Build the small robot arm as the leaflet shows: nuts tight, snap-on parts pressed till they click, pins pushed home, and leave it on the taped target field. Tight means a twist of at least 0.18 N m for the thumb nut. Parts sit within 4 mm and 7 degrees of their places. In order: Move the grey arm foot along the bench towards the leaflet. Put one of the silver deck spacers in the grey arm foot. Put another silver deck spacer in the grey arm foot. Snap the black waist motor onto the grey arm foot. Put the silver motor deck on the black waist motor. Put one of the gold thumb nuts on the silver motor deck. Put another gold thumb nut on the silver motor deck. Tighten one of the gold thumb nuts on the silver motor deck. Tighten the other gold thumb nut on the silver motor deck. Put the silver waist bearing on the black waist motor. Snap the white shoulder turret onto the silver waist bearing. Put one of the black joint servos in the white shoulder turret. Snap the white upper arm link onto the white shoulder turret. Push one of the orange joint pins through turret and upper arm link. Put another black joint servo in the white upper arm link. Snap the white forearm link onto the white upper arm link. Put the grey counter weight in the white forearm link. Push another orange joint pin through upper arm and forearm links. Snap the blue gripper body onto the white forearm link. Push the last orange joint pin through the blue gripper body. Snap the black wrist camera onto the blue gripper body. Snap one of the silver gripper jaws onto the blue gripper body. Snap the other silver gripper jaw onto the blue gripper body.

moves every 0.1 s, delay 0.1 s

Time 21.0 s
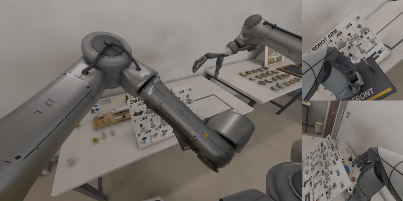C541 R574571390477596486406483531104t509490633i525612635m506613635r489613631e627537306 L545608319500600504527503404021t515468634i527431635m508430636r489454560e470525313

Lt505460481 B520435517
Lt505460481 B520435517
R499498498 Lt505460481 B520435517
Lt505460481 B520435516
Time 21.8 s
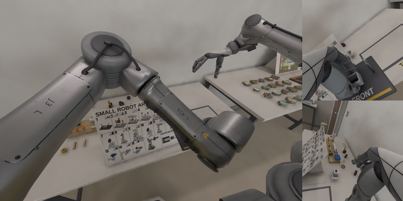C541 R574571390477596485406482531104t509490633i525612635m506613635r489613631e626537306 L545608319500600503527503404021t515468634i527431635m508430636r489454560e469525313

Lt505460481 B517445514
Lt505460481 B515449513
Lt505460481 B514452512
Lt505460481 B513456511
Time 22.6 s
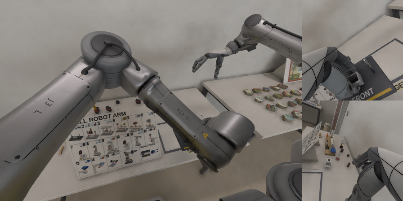C541 R574571390477596485406482531104t509490633i525612635m506613635r489613631e628537307 L545608319500600503527503404021t515468634i527431635m508430636r489454560e470525314

Lt505460481 B506480505
Lt505460481 B505485504
Lt505460481 B503491503
Lt505460481
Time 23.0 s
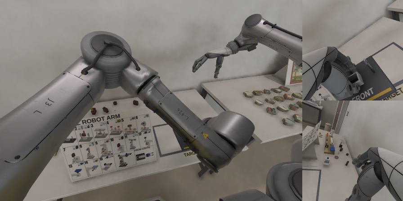C541 R574571390477596485406482531104t509490633i525612635m506613635r489613631e628537307 L545608319500600504527503404021t515468634i527431635m508430636r489454560e471525314

Lt505460481
Lt505460481
Lt505460481
Lt505460481
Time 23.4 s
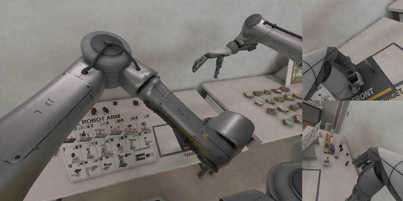C541 R574571390477596486406483531104t509490633i525612635m506613635r489613631e630537308 L545608319500600504527503404021t515468634i527431635m508430636r489454560e472525315

Lt505460481
Lt505460481
Lt505460481
Lt505460481
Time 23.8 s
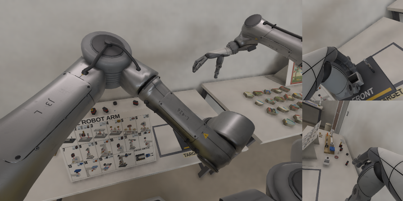C541 R574571390477596485406482531104t509490633i525612635m506613635r489613631e629537308 L545608319500600503527503404021t515468634i527431635m508430636r489454560e472525314

Lt505460481
Lt505460481
L498498503t505460481
L496505511t505460481
L493513521t505460481
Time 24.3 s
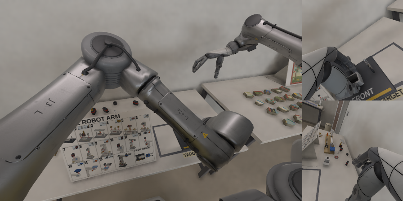C541 R574571390477596486406482531104t509490633i525612635m506613635r489613631e629537308 L545609320500600503527503404021t515468634i527431635m508430636r489454560e472526315

L492519529t505460481
L491523535t505460481
L490527539t505460481e485537510
L490531536t505460481e483549510
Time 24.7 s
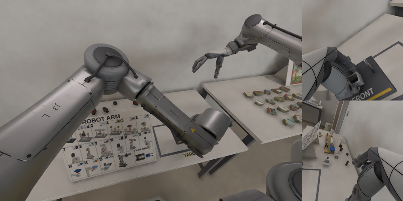C541 R574571390477596486406483531104t509490633i525612635m506613635r489613631e629537308 L542620333500600503527503404021t515468634i527431635m508430636r489454560e469532317

L492535529t505460481e486553507
L494535518t505460481e489552503
L497532508t505460481e495550499
L499527500t505460481e496544497
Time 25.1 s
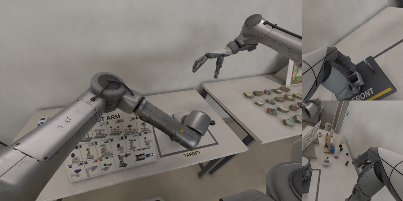C541 R574571390477596486406483531104t509490633i525612635m506613635r489613631e630536307 L539635344500600503527503404021t515468634i527431635m508430636r489454560e463552320

L500519498t505460481e499532496
L499511498t505460481e500520497
L499501499t505460481e501505499
L499496498t505460481e502500500
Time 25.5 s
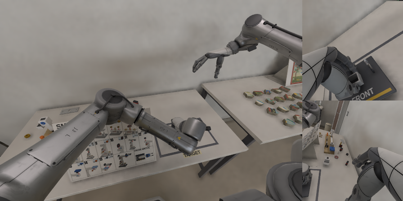C541 R575571390477596486406482531104t509490633i525612635m506613635r489613631e629537308 L539645344500600503527503404021t515468634i527431635m508430636r489454560e461567319

Lt505460481e501500500
Lt505460481
Lt505460481
L500497499t505460481
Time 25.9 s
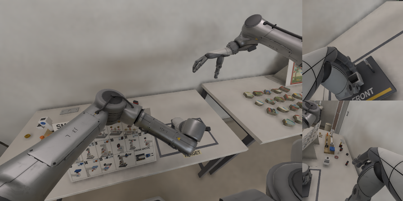C541 R575571390477596485406482531104t509490633i525612635m506613635r489613631e630537308 L539645344500600504527503404021t515468634i527431635m508430636r489454560e461567319

L500501499t505460481
L500505499t505460481e500515497
L499507498t505460481e499520496
L499505498t505460481
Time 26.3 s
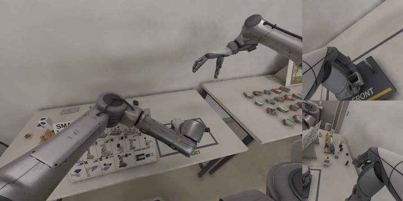C541 R574571390477596485406483531104t509490633i525612635m506613635r489613631e629537308 L540648344500600503527503404021t515468634i527431635m508430636r489454560e461570318

L499502499t505460481
L499499499t505460481
L499499498t505460481
Lt505460481
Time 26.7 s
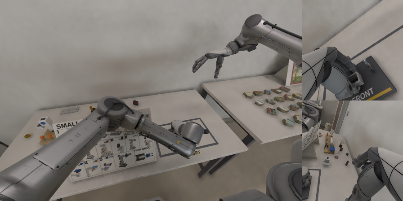C541 R574571390477596485406483531104t509490633i525612635m506613635r489613631e629537308 L540651344500600504527503404021t515468634i527431635m508430636r489454560e461574317

L499497498t505460481
Lt505460481
Lt505460481
Lt505460481
L499501498t502479493i497510497m499511496
Lt500501500i500501500m500501500
Li500499500m500499500
hold
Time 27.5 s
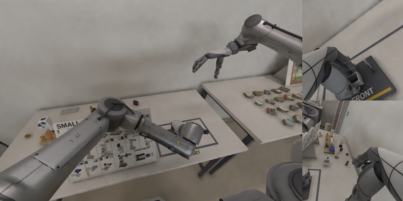C541 R575571390477596486406483531104t509490633i525612635m506613635r489613631e630537308 L540651345501600504527504404023t515469634i527430636m508429636r489454560e461575317

Lt500500499i500499500m500500499
Lt500501500m500499500
Lt499504500i500496500m500496500r500500501
Lt499508500i499492499m499492499r500502505
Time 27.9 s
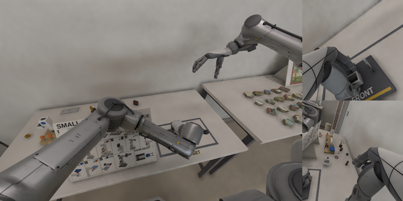C541 R575571390477596485406483531104t509490633i525612635m506613635r489613631e630537308 L540652344501600504527503404027t515471634i527428636m508427636r489454560e461575317

Li499491499m499493499r500501506
Lt499504500i499496500m499497500r500501506
Li499500500r500501506
Lt500499500m500501500r500501505
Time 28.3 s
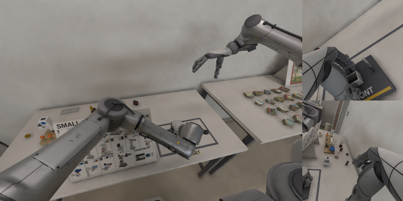C541 R575571390477596486406483531104t509490633i525612635m506613635r489613631e630537308 L540652344501600504527503404042t514478634i526419635m507420635r489455566e461575317

L499492500i500501500
L499479500
L495467504500498500500t500497500i500502500m500504500
L487460511500494500500t501496500i500504500m500505500e490478507
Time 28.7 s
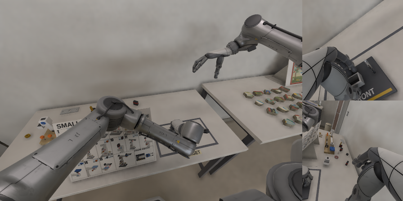C541 R575571390477596486406483531104t509490633i525612635m506613635r489613631e629537308 L540648345501600504527503404040t514477634i526421635m507421635r489456571e460573318

L478459520500492500500t501496500i500504500m500505500e483476508
L470462529500491500500t501496500i500504500m500503500e478477508
L465467534500491501500i500501500e478479507
L463471536500491501500t501484496i499507498m500508497r500500498e476482505
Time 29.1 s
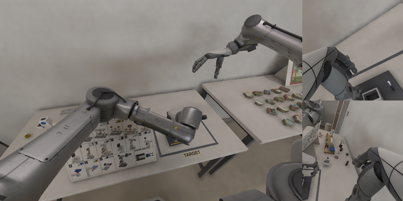C541 R575571390477596486406482531104t509490633i525612635m506613635r489613631e629537308 L532633352501600504536503407031t515473634i526425635m507427635r489456571e453564321

L463473536500490500500t500499500i500501500m500501500r500500501e479485504
L461475535500490500500t500492498i499504499m500504499r500500499e479487503
L458477533500490501500t499507502i500498501m500496502r500500501e478487502
L454479530500489501500e474487500
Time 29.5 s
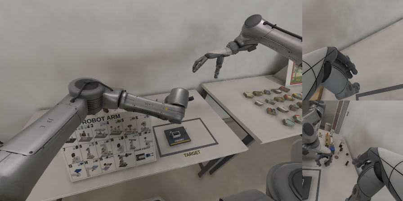C541 R575571390477596486406483531104t509490633i525612635m506613635r489613631e630537308 L517622367500600503548503412020t516466633i525429635m507430634r489456571e443557323

L450481524500489500500e472489500
L447483519501489500500e469491499
L445486514501489500500t500501500e468493498
L444489509500489501500e466494495
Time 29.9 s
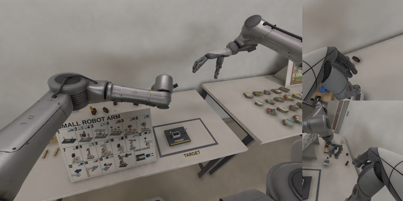C541 R575571390477596486406482531104t509490633i525612635m506613635r489613631e630537308 L497614378499600503561503421026t515470634i525428635m507428636r489456571e430552323

L442490505500489501500e465494495
L442493501500489500500e463496493
L442493499500489500500
L441493497500489501500
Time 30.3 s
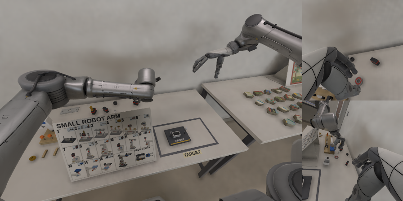C541 R575571390477596486406483531104t509490633i525612635m506613635r489613631e630537308 L474610381499600503573503431027t515471634i525428635m507428636r489456571e414549320

L442496494499489501500
L442497493499489501500e464498486
L442498491499488500500e465495484
L442498489500488500500e467484482
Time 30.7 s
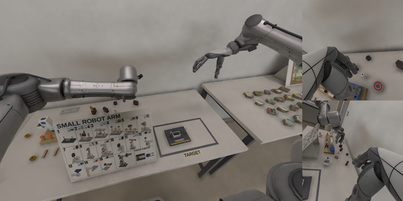C541 R575571390477596486406482531104t509490633i525612635m506613635r489613631e630537308 L450609380498600503582503443027t515471634i525428635m507428636r489456571e398549314

L442499487500489501500e469483481
L443499486500489501500e469490479
L444499485499489500500e470496478
L443500484499489500500
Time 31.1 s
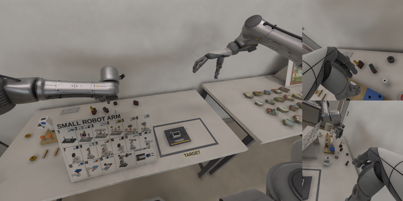C541 R575571390477596486406482531104t509490633i525612635m506613635r489613631e630537308 L427609375497600503590504458027t515471634i525428635m507428636r489456571e384543305

L444500482499490501500
L444500479500490501500
L445500477500490500500e473498472
L446501475500490500500e475495471
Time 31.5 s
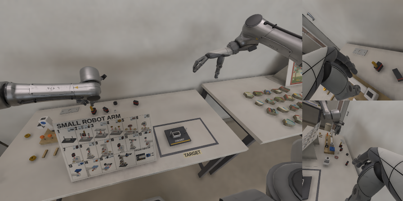C541 R575571390477596486406482531104t509490633i525612635m506613635r489613631e630537308 L404609368497600502596504471027t515471634i525428635m507428636r489456571e371543294

L448501474500490500500
L449502472499490501500
L449502470499491501500
L450503467500491500500e480495466
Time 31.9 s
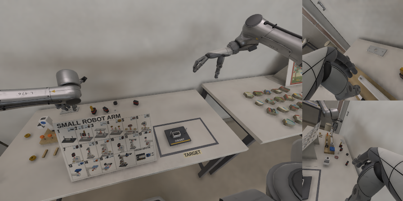C541 R575571390477596486406482531104t509490633i525612635m506613635r489613631e630537308 L383609358497600501599503485027t515471634i525428635m507428636r489456571e361541281

L453503464500493500500
L455503462
L456503460
L458504459
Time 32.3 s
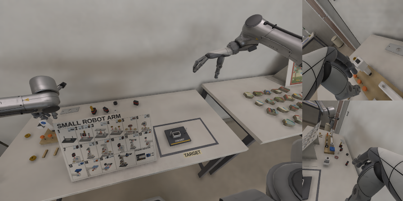C541 R575571390477596486406482531104t509490633i525612635m506613635r489613631e630537308 L363611344496600500600504494027t515471634i525428635m507428636r489456571e352539264

L460504456
L463505455
L465505453
L466506452
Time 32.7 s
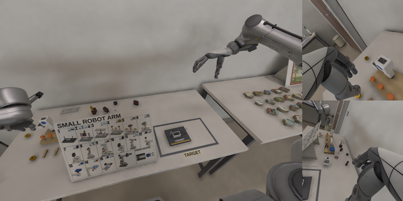C541 R575571390477596486406482531104t509490633i525612635m506613635r489613631e631537309 L347613327496600500600504494027t515471634i525428635m507428636r489456571e346536244

L466506452
L466507452
L467509452
L467511453
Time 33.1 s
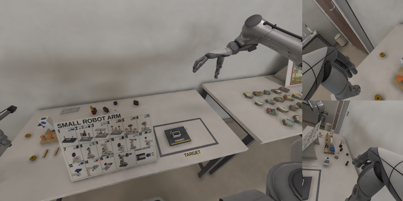C541 R575571390477596486406483531104t509490633i525612635m506613635r489613631e630537309 L333616308496600500600504494027t515471634i525428635m507428636r489456571e346531224

L468515455
L471518458
L478523468
L487527480
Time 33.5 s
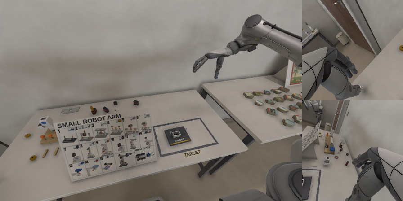C541 R575571390477596486406483531104t509490633i525612635m506613635r489613631e630537309 L320622290496600500600504494027t515471634i525428635m507428636r489456571e348526211

L495527491
L499521497
L500514498
hold
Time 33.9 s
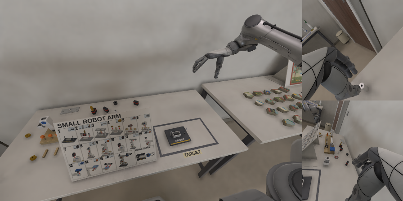C541 R575571390477596486406483531104t509490633i525612635m506613635r489613631e630537309 L316633285497600500600503494027t515471634i525428635m507428636r489456571e348529212

hold
hold
hold
hold
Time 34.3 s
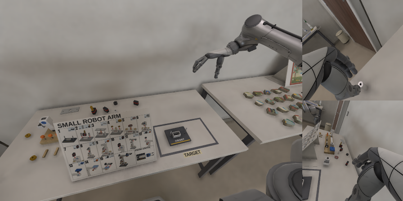C541 R575571390477596486406483531104t509490633i525612635m506613635r489613631e630537309 L316635284496600500600504494027t515471634i525428635m507428636r489456571e347529213

L500499500
L501499501
hold
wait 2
L496509495
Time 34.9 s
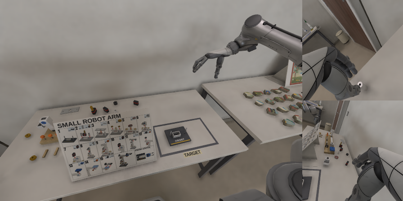C541 R575571390477596486406483531104t509490633i525612635m506613635r489613631e630537309 L316635285496600500600504494027t515471634i525428635m507428636r489456571e347530213

L492519492
L493526493
L496527497
L499525498
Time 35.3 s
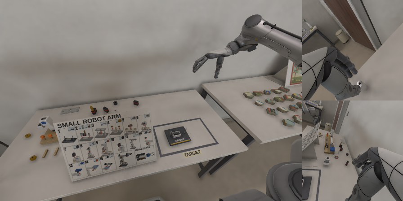C541 R575571390477596486406483531104t509490633i525612635m506613635r489613631e630537309 L314641283496600500600504494027t515471634i525428635m507428636r489456571e346532215

L500519498t500499500m500502499
L501509499t501496500i500504500m500506499
L501502499m500505500
Lt501496500m500504500
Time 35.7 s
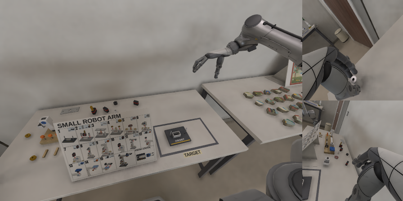C541 R575571390477596486406483531104t509490633i525612635m506613635r489613631e631537309 L313649283496600500600504494024t515470634i525428635m507430635r489456571e345537218

Lt501497500i500504500m500504500
Lt500497500m500505500
Lt500497500i500504500
Lt501497500i500504500m500505500
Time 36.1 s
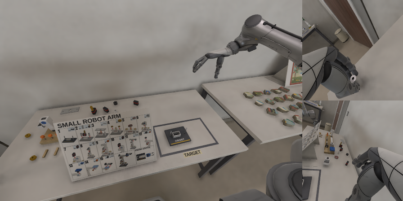C541 R575571390477596486406483531104t509490633i525612635m506613635r489613631e630537309 L313649283496600500600504494014t516465634i525434635m507436635r489456571e345537218

Lt500501500i500504500m500501500
L501494499t500497499i500500499m500501499
L501489499t501492498i500501499m500502499r500500499
L500484499t501487497i499503499m500504498r500500497
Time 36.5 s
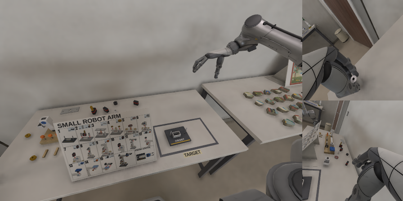C541 R575571390477596486406483531104t509490633i525612635m506613635r489613631e630537309 L314649283496600500600504494012t516466634i525436635m507438635r489456571e345537217

L500481500t501489497i499505499
L500480500t501490497i499507498m499506498r500500497
L500483499t501491498r500500497
L500490499t500491497r500500497
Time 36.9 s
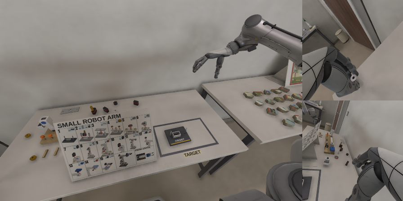C541 R575571390477596486406483531104t509490633i525612635m506613635r489613631e630537309 L313642283496600500600504494009t516462634i526435636m507438635r489456568e346533215

Lt501490497m500504498r500499497
Lt501490497r500499497
L501499499t501490497r500499497
L502497500t500490497r500499497
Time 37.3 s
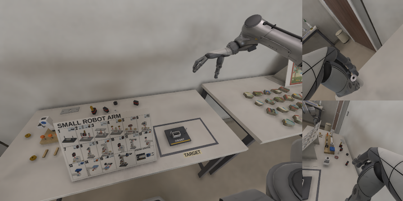C541 R575571390477596486406483531104t509490633i525612635m506613635r489613631e630537309 L313639283496600500600504494009t516463634i526435635m506440635r489455564e347531214

L505488503t500490497
L510479509t500490497r500499498
L519474519t500490497r500499499
L529474529t500490497
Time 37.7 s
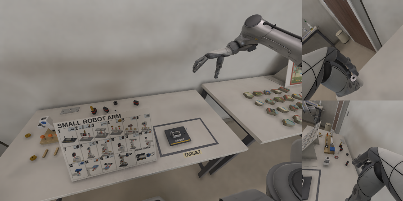C541 R575571390477596486406483531104t509490633i525612635m506613635r489613631e631537309 L315635285496600500600504494009t516463634i526435635m506440635r489454561e347530213

L535476535t500490497
L538477538t500490497e496506527
L538478539t500490497i498507498
L538478540t500490497m500503499
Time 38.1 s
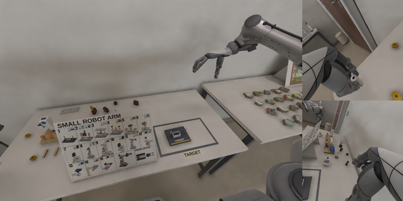C541 R575571390477596486406483531104t509490633i525612635m506613635r489613631e630537309 L328626298496600500600504495009t516463634i526435635m506440635r489453560e346531219

L539480539t500490497
L538480540t500490497
L537481541t500490497
L537483542t500490497e505508549
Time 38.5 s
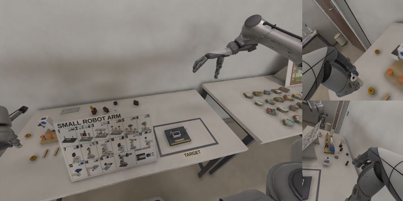C541 R575571390477596486406483531104t509490633i525612635m506613635r489613631e630537309 L344617314496600501600504494009t516463634i525435635m506439635r489453560e345535233

L536485544t500490497e509506553
L534487545t500490497e512507554
L532492547t500490497e515509554
L532496547500501500500t500490497
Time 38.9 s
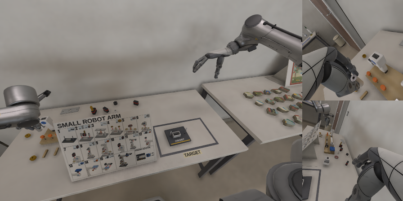C541 R575571390477596486406483531104t509490633i525612635m506613635r489613631e630537309 L358611333496600500600504494009t516463634i525435636m506439635r489453560e348537253

L538495541500505500500t500490497
L545493531501510500500t500490497
L552490523501513500500t500490497e517500532
L554489517501514500500t500490497
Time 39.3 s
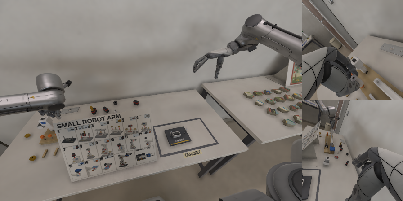C541 R575571390477596485406483531104t509490633i525612635m506613635r489613631e630537308 L374609349496600500599504488009t516463634i525435636m506439635r489453560e355540271

L555487514501515500500t499490497
L555488513501515500500t499490497
L556488511500515500500t499490497e522496529
L556487510500515500500t499490497
